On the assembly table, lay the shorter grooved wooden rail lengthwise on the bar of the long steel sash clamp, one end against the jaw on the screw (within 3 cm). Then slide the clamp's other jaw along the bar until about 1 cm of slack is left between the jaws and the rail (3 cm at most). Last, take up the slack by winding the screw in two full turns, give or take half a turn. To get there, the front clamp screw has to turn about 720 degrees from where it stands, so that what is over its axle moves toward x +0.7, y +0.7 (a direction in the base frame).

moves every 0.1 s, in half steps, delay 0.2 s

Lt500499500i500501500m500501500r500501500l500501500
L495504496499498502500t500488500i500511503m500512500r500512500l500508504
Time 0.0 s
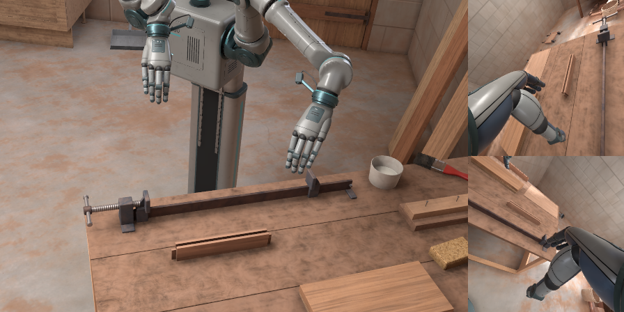C537 R471703586500600500509500400093t515490622i521603619m504605623r487605619l472601598e418634679 L560712532499600500550500587093t515510622i521397619m504395623r487394619l472398598e522638612

L487510489501492504500i500510503r500512500
L471520479502484507500t500489500m500511500r500510499
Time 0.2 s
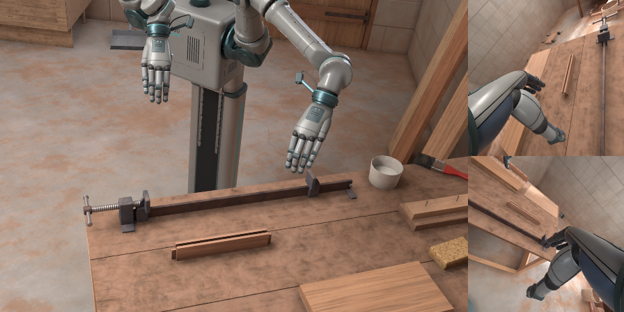C537 R471703586500600500509500400093t515490622i521603619m504605623r487605619l472601598e418634679 L560712532499600500550500587093t515510622i521397619m504395623r487395619l472399599e522638612

L454530467501476509500t500488500i500508502m500512500r500510500l500505502
L446536460500470511500t500489500i500511501m500512500r500512500l500506502
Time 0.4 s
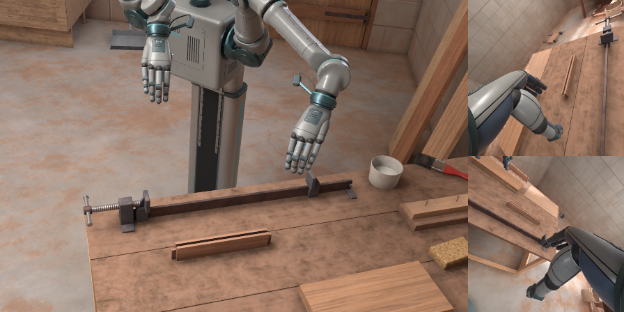C537 R471703586500600500509500400093t515490622i521603619m504605623r487605619l472601598e418634679 L559713531498600500547501588081t515501622i521405621m504405623r488404620l472405602e521638611

L444538459502468513500t500491500i500512501m500512500r500512500
L442538459501468515500t500494500i500510500m500505500r500504500l501504502
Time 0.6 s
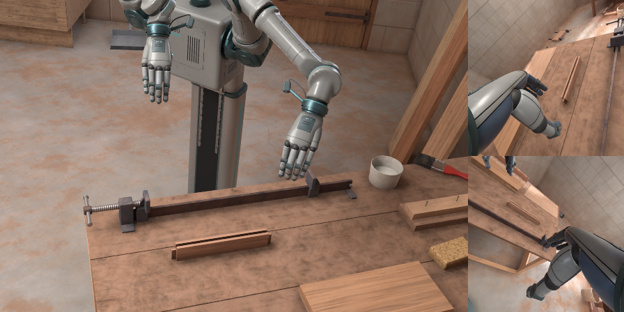C537 R471703586500600500509500400093t515490622i521603619m504605623r487605619l472601598e418634679 L553717526493600501537502593066t515493622i521410623m504413623r488412620l472408603e517641609

L441540458499468515500t500496500i500503500m500504500r500504500l501503501
L442540459500468513500t500496500i500503500r500503500l500505502
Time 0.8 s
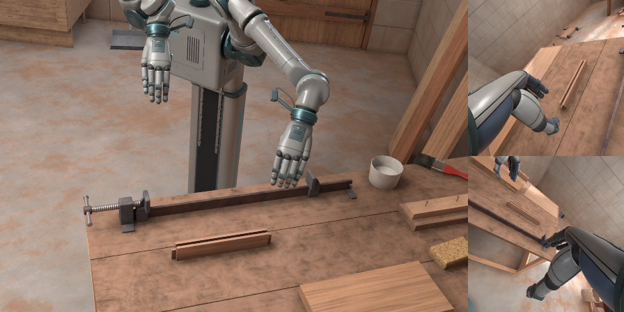C537 R471703586500600500509500400093t515490622i521603619m504605623r487605619l472601598e418634679 L546721522488599501525502597053t515487622i521418623m504420623r488419619l472412604e512644607

L442542459502468513500t500500499i500502500m500504500l500508502e460536488
L442544459499470515500t501484496i499512499m500507498e477524492
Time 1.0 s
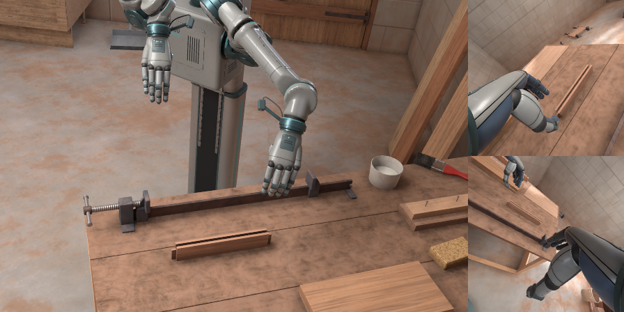C537 R471703586500600500509500400093t515490622i521603619m504605623r487605619l472601598e418634679 L540726517482598499512503599048t515484622i521421623m504422623r488420620l473414605e506648605

L442550459499468515500t500499500i500501500m500500499l500503501e492512493
L442552459500468513500t501490498i500506499m500502499l500501500e497512490
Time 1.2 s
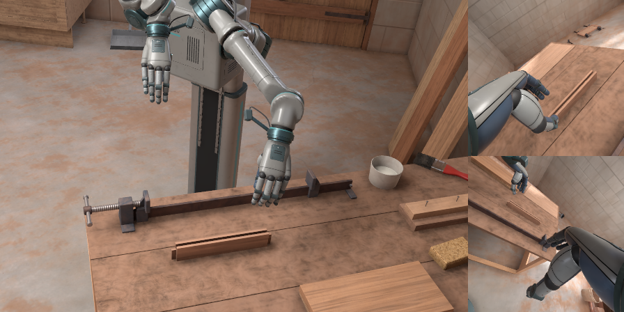C537 R471703585500600500509500400093t515490622i521603619m504605623r487605619l472601598e418634679 L533730512478597498501502600045t515483622i521423623m504424623r488422620l472419606e502653603

L444552459500470513500t499506501i500495500m500496501e496518486
L452546466500474511500i500496500e499518485
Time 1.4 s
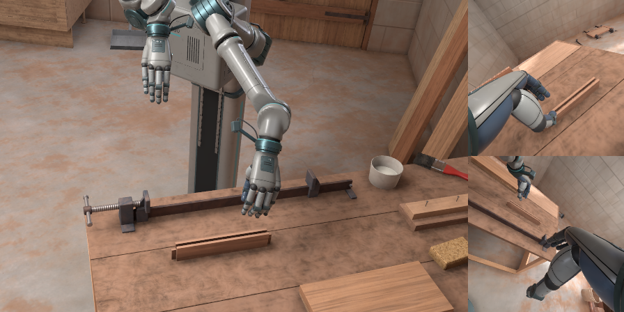C537 R471703586500600500509500400093t515490622i521603619m504605623r487605619l472601598e418634679 L527736508473596495488502599036t516477621i521427623m504426622r488422620l472420607e501654603

L468532476500482506500e506508489
L483516488499490504500t500503501e506502494
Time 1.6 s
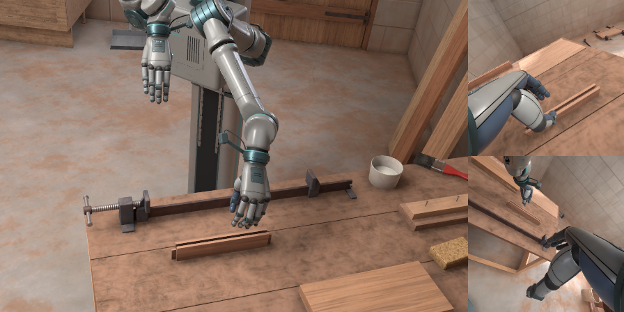C537 R471703586500600500509500400093t515490622i521603619m504605623r487605619l472601598e418634679 L521742504469595492477500597037t515477621i521426623m504424622r488422620l473421607e500656601

L493504495e505500498
hold
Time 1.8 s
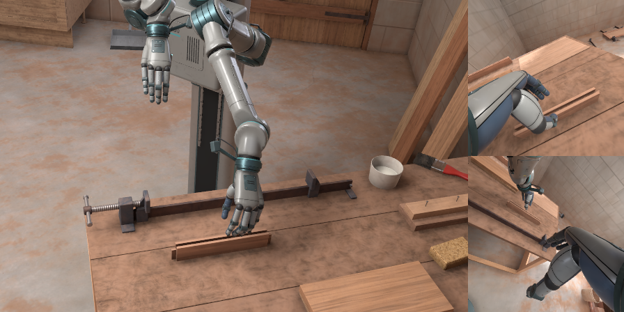C537 R471703585500600500509500400093t515490622i521603619m504605623r487605619l472601598e418634679 L518745501468594491472500596043t515481621i521423623m504423623r488422620l473421607e501657600

hold
L500502500t500498500i500501500m500501500r500501500l500503501
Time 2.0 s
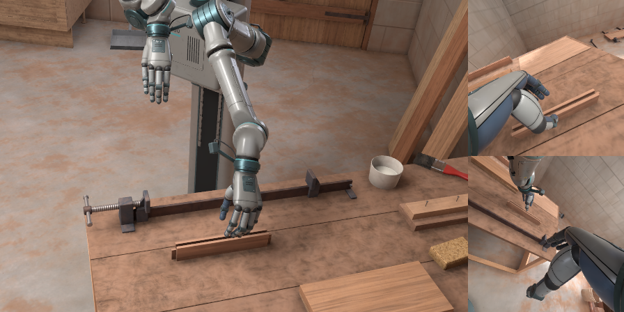C537 R471703586500600500509500400093t515490622i521603619m504605623r487605619l472601598e418634679 L517745501467594490471500596044t515482622i521423623m504423623r488422620l473421607e501657599

L500514500t500496499r500504500l500504501
L497532501t501489498i500505500m500503500
L496552501t500497500i500501500m500501500
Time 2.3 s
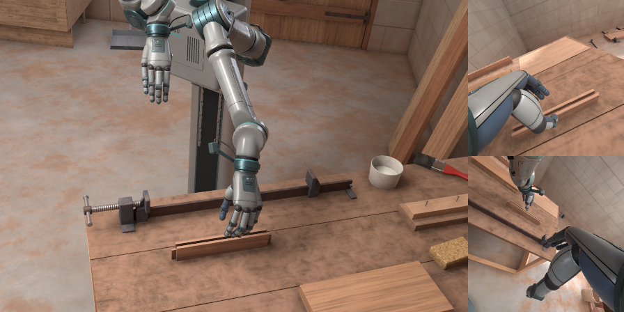C537 R471703585500600500509500400093t515490622i521603619m504605623r487605619l472601598e418635679 L517745501467594490471500596044t515482622i521423623m504423623r488422620l472421607e501657599

L494564500t501491498i500505499m500504499
L494558500t500499500i500502500m500502500
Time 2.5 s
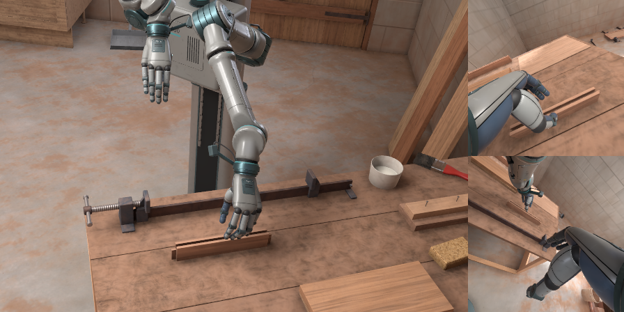C537 R471703586500600500509500400093t515490622i521603619m504605623r487605619l472601598e418635679 L517748501467594490471500596038t515477621i521425623m504424623r488425620l473424608e502659598

L496540501t500492498i500506499m500503499
L500520500t499506502i500498501m500500501
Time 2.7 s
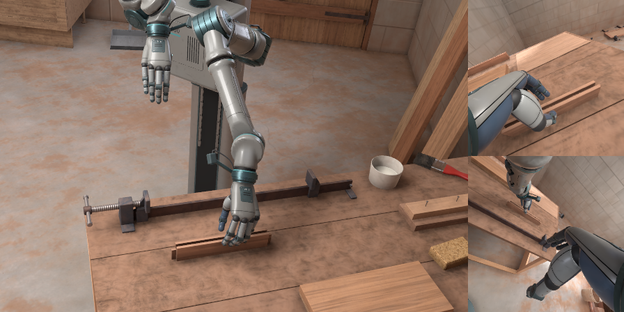C537 R471703586500600500509500400093t515490622i521603619m504605623r487605619l472601598e418635679 L517753501467594490471500596035t516475621i521426623m504425623r488426620l473425608e502662596

L500506500
hold
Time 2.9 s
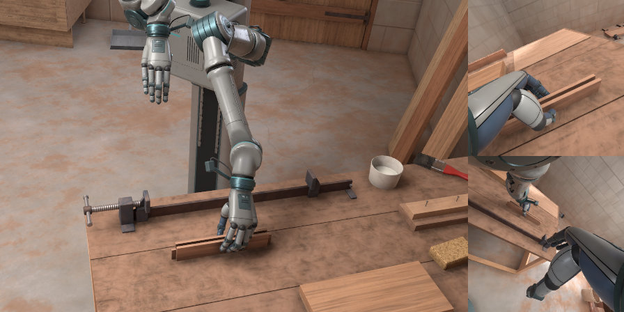C537 R471703585500600500509500400093t515490622i521603619m504605623r487605619l472601598e418635679 L516760501467594490471500596028t516471620i521430622m504427622r488426620l473425608e502664594

Lt500495500i500507500m500506500r500506500l500506500
Lt500487500i500514499m500513500r500512500l500512500
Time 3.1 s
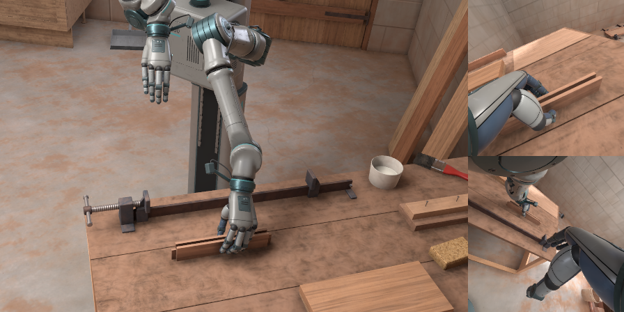C537 R471703586500600500509500400093t515490622i521603619m504605623r487605619l472601598e418635679 L516760501467594490471500596033t515475622i521428623m504427623r488426620l473425608e502665594

Li500510499m500512500r500512500l500512500
Lt500496500i500502500m500506500r500506500l500505500
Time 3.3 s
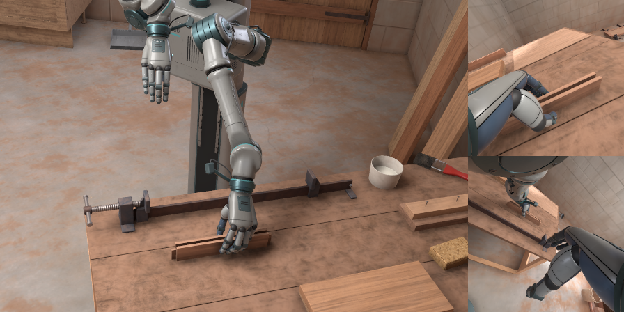C537 R471703586500600500509500400093t515490622i521603619m504605623r487605619l472601598e418635679 L516760501467594490471500596035t515477622i521427623m504427623r488426620l473425608e502665594

Lt501495497i500503499m500502498r500501500l500505500
Lt502485494i500508499m500503498r500503499
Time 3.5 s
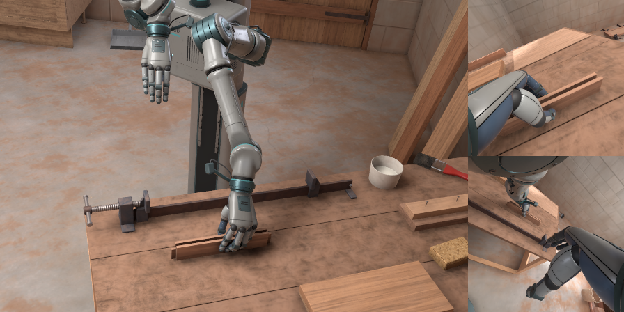C537 R471703585500600500509500400093t515490622i521603619m504605623r487605619l472601598e418635679 L516761501467594490471500596019t515470623i521436623m504435624r488435620l472434608e502665594

Lt503477490i500512497m500506497r500504499l500503500
Lt502476491i499513497
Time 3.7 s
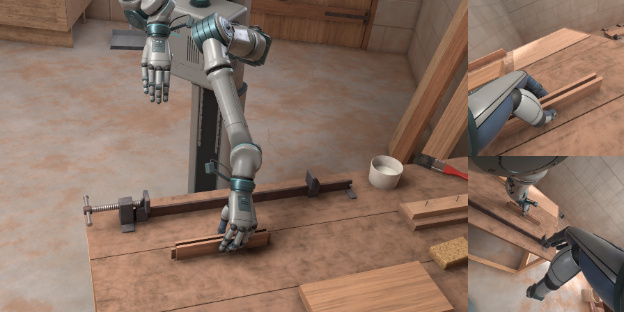C537 R471703586500600500509500400093t515490622i521603619m504605623r487605619l472601598e418635679 L516760501467594490471500596019t515470623i521436623m504436624r487437620l472437608e502665594

Lt502477491i499514497m500507498l501503500
Lt501477491
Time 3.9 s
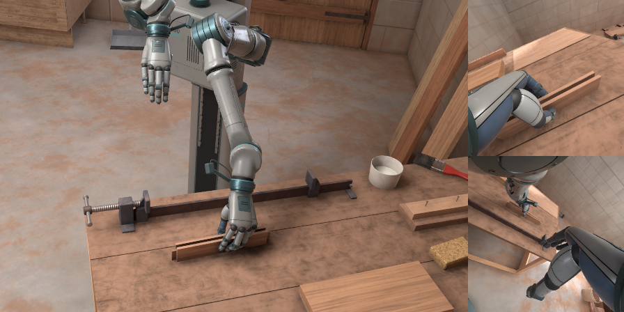C537 R471703585500600500509500400093t515490622i521603619m504605623r487605619l472601598e418635679 L516761501467594490471500596017t516469622i521437623m504437623r487438620l472439608e502665594

Lm501506498l501501500
hold
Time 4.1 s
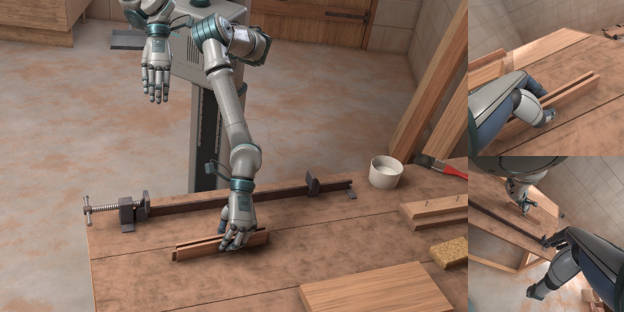C537 R471703586500600500509500400093t515490622i521603619m504605623r487605619l472601598e418635679 L516761501467594490471500596017t516469622i521437623m504437623r487438620l472440608e502665594

hold
L499482502
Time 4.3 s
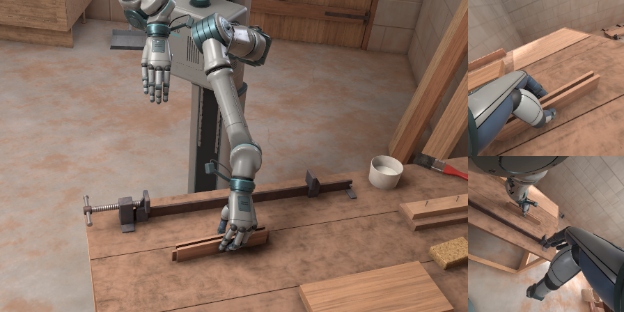C537 R471703585500600500509500400093t515490622i521603619m504605623r487605619l472601598e418635679 L516761501467594490471500596017t516469622i521438623m504438623r487439620l473440608e502665594

L498464506
L493436514
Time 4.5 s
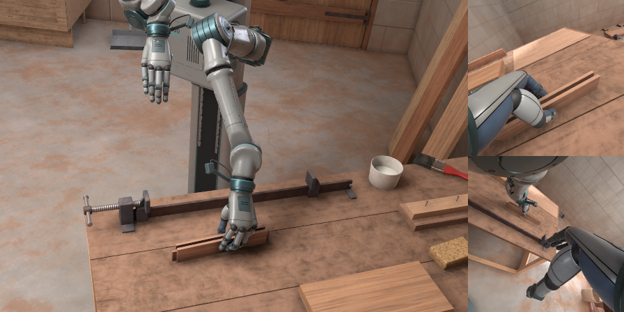C537 R471703585500600500509500400093t515490622i521603619m504605623r487605619l472601598e418635679 L516761501467594490471500596017t516469622i521438623m504438623r487439620l473440608e502665594

L488420530
L476428555500504500500
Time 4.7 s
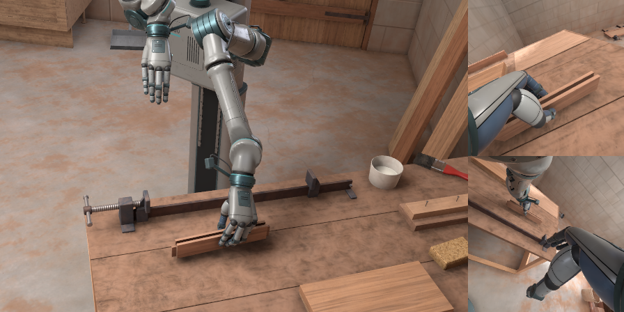C537 R471703585500600500509500400093t515490622i521603619m504605623r487605619l472601598e418635679 L516757502467594490471500596017t516469622i521438623m504438623r487439620l473440608e502662596

L469454578500506500500e500434568
L459476592502506501500e525428568
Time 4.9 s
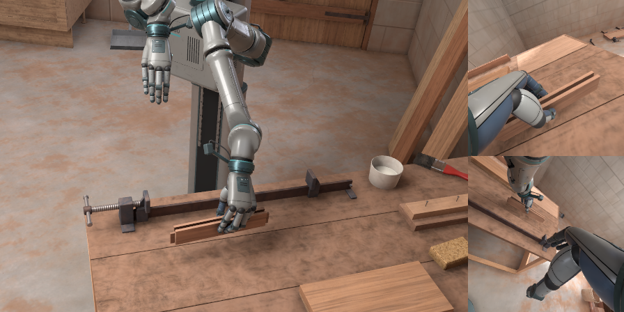C537 R471703585500600500509500400093t515490622i521603619m504605623r487605619l472601598e418635679 L514746506467594490471501596017t516469622i521438623m504438623r487439620l473440608e500657601

L459494594502506501500e527440562
L461508588502506501500t500477491i500512497m500505498r501503499l499501500e506464555
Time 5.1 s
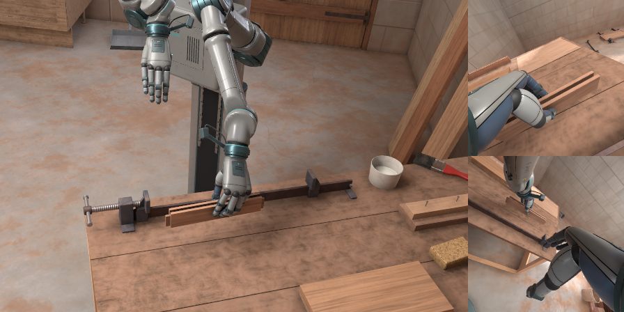C537 R471703585500600500509500400093t515490622i521603619m504605623r487605619l472601598e418634679 L510742515467594490473501596017t516469622i521438623m504438623r487439620l473440608e499650608

L467516575502506501500e493480544
L478520556e493492527
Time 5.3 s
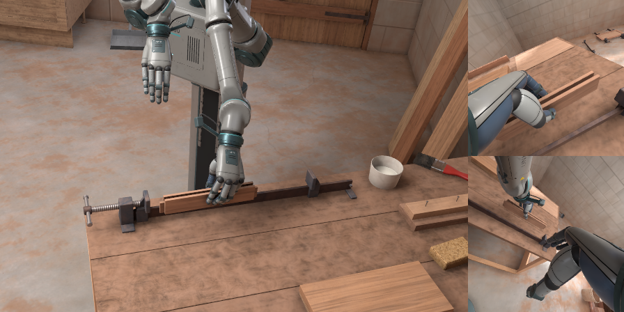C537 R471703585500600501509501400093t515490622i521603619m504605623r487605619l472601598e418634679 L505742525467594491475501597017t516469622i521438623m504438623r487439620l473440608e502643616

L487520538e495496513
L495514520e501498504
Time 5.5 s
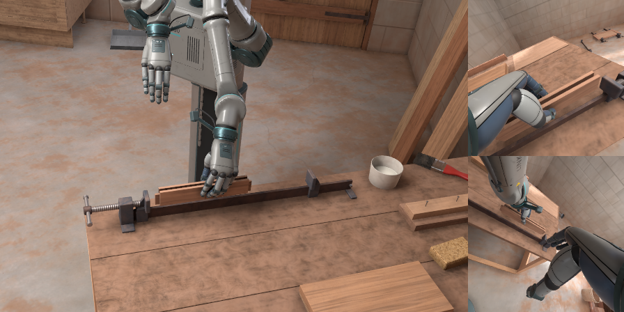C537 R471703586500600500509500400093t515490622i521603619m504605623r487605619l472601598e418634679 L502744533467594492477501597017t516469622i521438623m504438623r488439620l472440608e500641621

Le503498499
hold
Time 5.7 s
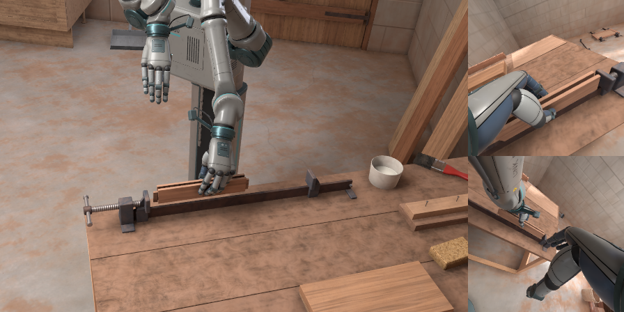C537 R471703586500600500509500400093t515490622i521603619m504605623r487605619l472601598e418634679 L501746536467594492477500597017t516469622i522438623m504438623r488439620l472440608e499641623

hold
L495504496e502502494
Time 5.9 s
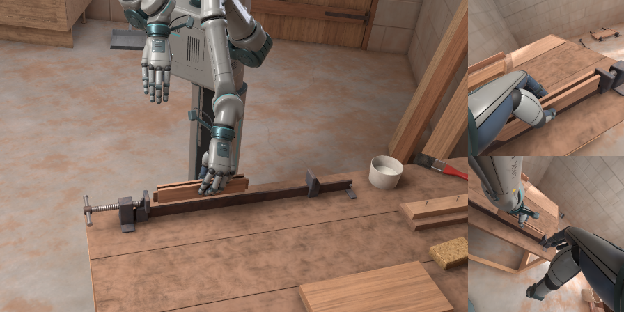C537 R471703585500600500509500400093t515490622i521603619m504605623r487605619l472601598e418634679 L501746536467594492477500597017t516469622i522438623m504438623r488439620l472440608e499641623

L491510495500502500500t499477490i499512497r500502499l501500500e501506490
L491514495e500508487
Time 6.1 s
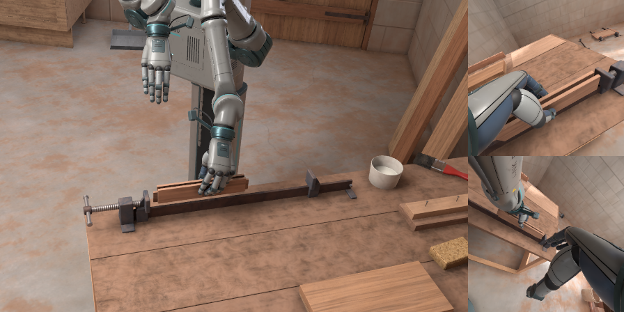C537 R471703586500600500509500400093t515490622i521603619m504605623r487605619l472601598e418634679 L501746536467594492477500597017t516469622i522438623m504438623r488439620l472440608e499641623

L493514495e498508487
L495512496e500506489
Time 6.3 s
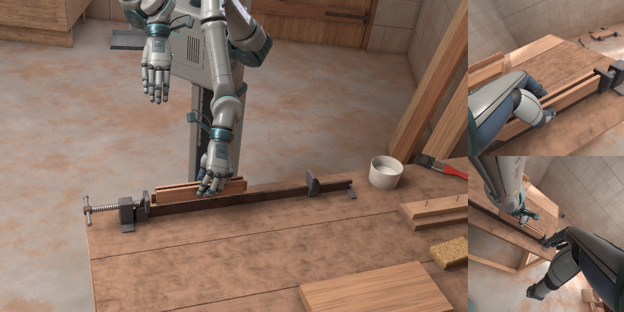C537 R471703586500600500509500400093t515490622i521603619m504605623r487605619l472601598e418634679 L500748535466594492478500597017t515469622i521438623m504438623r488439619l473440608e499641622

L498508499e503502492
Le501500496
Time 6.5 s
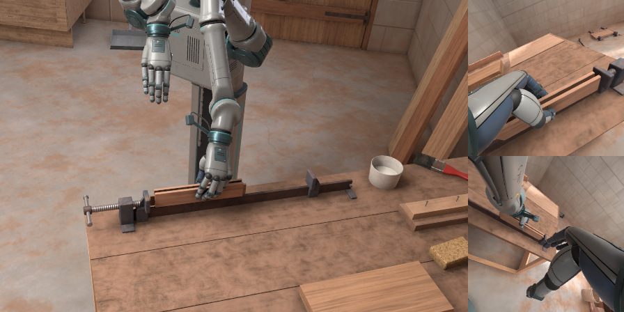C537 R471703585500600500509500400093t515490622i521603619m504605623r487605619l472601598e418634679 L499749535466594493478500598017t515469622i521438623m504438623r488438619l473440608e499642620

hold
hold
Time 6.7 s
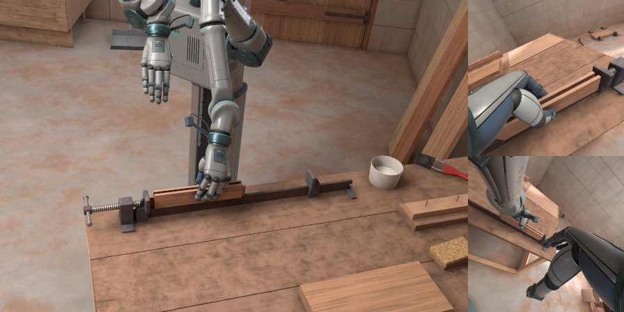C537 R471703585500600500509500400093t515490622i521603619m504605623r487605619l472601598e418634679 L499750535466594492478500598017t515469622i521438623m504438623r488438619l473440608e499642619

hold
Rt505503501i500503499
Rt531520502i501512494m500508498r500503499
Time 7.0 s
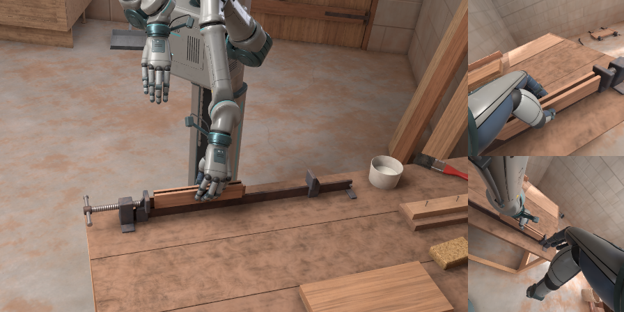C537 R471703585500600500509500400093t515490622i521603619m504605623r487605619l472601598e418634679 L499750535466594492478500598017t515469622i521438623m504438623r488438619l473440608e499642619

Rt555550491i503525485m500517495r499511495l498504497
Rt552576471i505530477m500534483r497526484l495507495
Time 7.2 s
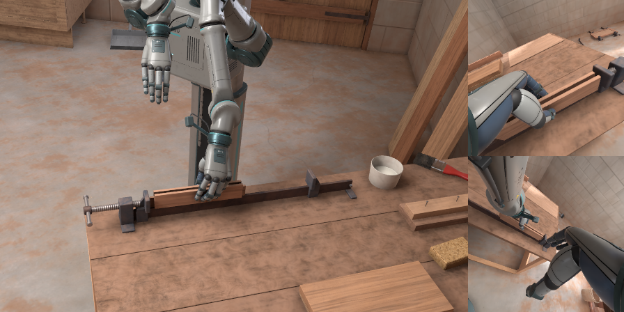C537 R471703585500600500509500400093t516491622i521604619m504605623r487605619l472601598e418634679 L499750535466594492478500598017t515469622i521438623m504438623r488438619l473440608e499642619

Rt518585455i504520483m501532481r496527480l491513489
Rt485567461i502509491m501520486r496522480l491513487
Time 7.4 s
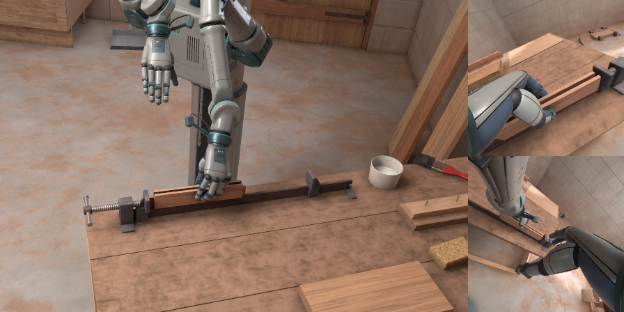C537 R471703585500600500509500400083t561523620i523623609m504618619r487613616l470604597e418634679 L499750535466594492478500597017t515469622i521438623m504438623r488438619l473440608e499642619

Ri501503496m500510491r498512487
Rt485513494i501500500m500503497
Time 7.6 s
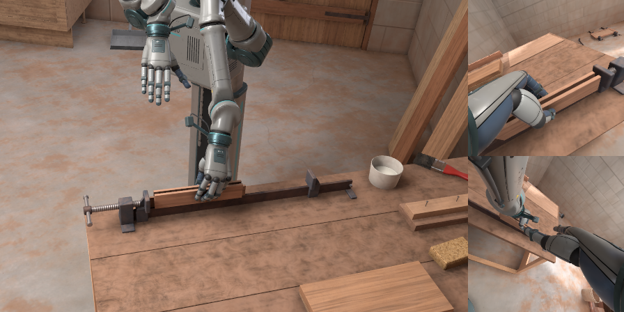C537 R471703585500600500509500400055t579567597i526635598m504638608r485630605l466610593e418634679 L499750535466594492478500597017t515469622i521438623m504438623r488438619l473440608e499642619

Rt493498505i501493507m500480514r500494506l499500500
Rt493489513i502487512m500428521r502454525l501486512
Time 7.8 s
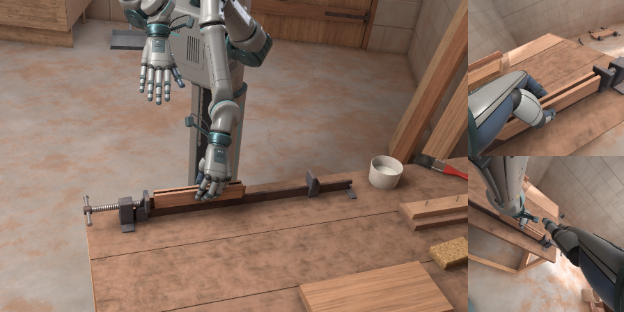C537 R471703585500600500509500400025t560602575i526638595m504646601r483641594l461618584e418634679 L499750535466594492478500598017t515469622i521438623m504438623r488438619l473440608e499642619

Rt486483516i502477517m501395489r506406510l509444518
Rt475483513m501412461r508401470l518419492
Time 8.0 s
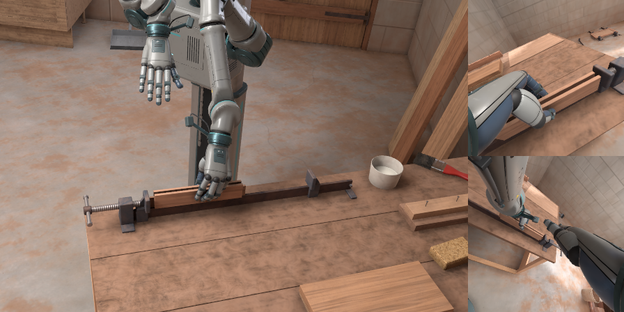C537 R471703585500600500509500400019t558600579i527633600m504633612r483636599l460617584e418634679 L499750535466594492478500598017t515469622i521438623m504438623r488438619l473440608e499642619

Rt477490507r507435450l517432469
Rt485495501i500494503l514468469
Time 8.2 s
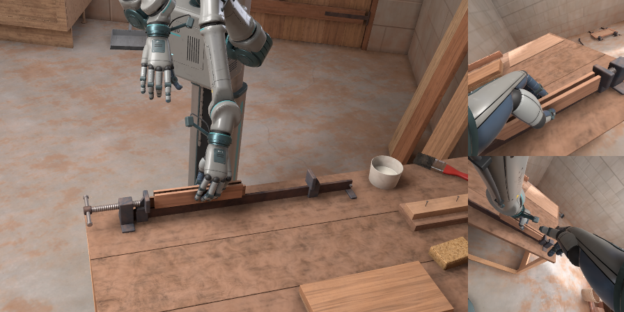C537 R471703585500600500509500400000t553585592i529619611m505554612r486568616l466580603e418634679 L499750535466594492478500598017t515469622i521438623m504438623r488438619l473440608e499642619

Rt493493496m500497489l506493485
Rm500498492r500499497
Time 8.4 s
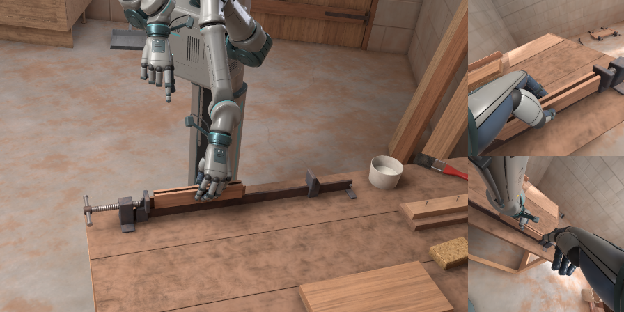C537 R471703586500600500509500400000t534587599i529613614m505531583r491528577l478533577e418634679 L499750535466594492478500598017t515469622i521438623m504438623r488438619l473440608e499642619

Rr500500499l501499497 L500500500t500488496i500506499m500502499r500501500l500501500
Rt500497500m500500498 Lt500501500i500501500m500501500r500501500l500501500
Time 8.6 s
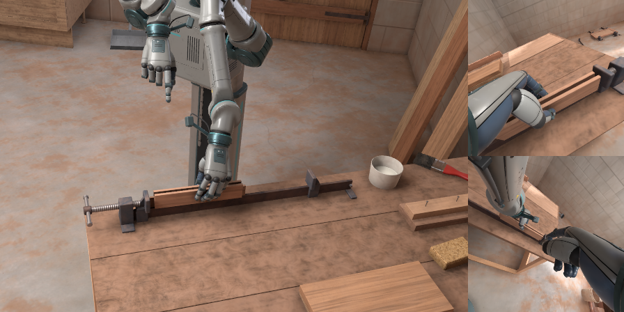C537 R471703585500600500509500400000t532581595i529611616m505529578r492526569l480530570e418634679 L499750535466594492478500598017t515469622i521438623m504438623r488438619l473440608e499642619

Rl501499497 Lt500502500i500498500m500498500r500498500l500498500
Lt500503500i500495501m500495500r500495500l499495500
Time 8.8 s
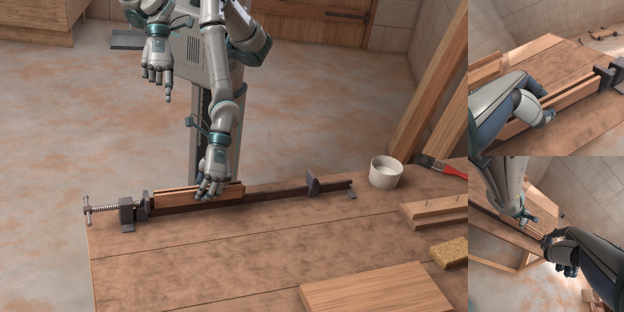C537 R471703585500600500509500400000t533580595i529610616m505528574r492526569l480529569e418634679 L499750535466594492478500597018t515470622i521438623m504438623r488438619l473440608e499642619

Rl502500498 Lt500508499i500489500m500489500r500490500l501487500
Rl502500498 Lt500510500i500488500m500489500r500489500l499485499
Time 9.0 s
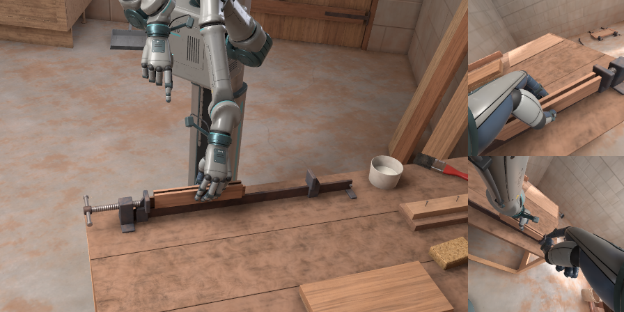C537 R471703585500600500509500400000t532578595i529610616m505529574r492526569l480528568e418634679 L499750535466594492478500597021t515472622i521436623m504437623r488437619l473439608e499642619

Rl501500498 Lt500506500i500493500r500492500l500489499
hold
